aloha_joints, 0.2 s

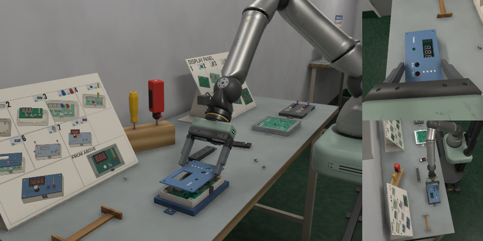R joints -14 43 44 116 -136 -1 87, 331 490 66, -1 64 -76, 100 2 0, 91. Torso joints 486. Base. Camera -91 1180 422, 55 -79 -28, -82 -57 0
[-0.252, 0.751, 0.769, 2.033, -2.374, -0.016, 1.524, 0.83, 0.486, 0.000, 0.000, 0.000]

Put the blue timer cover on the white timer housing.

[-0.255, 0.752, 0.763, 2.032, -2.367, -0.018, 1.528, 0.74, 0.486, 0.000, 0.000, 0.000]
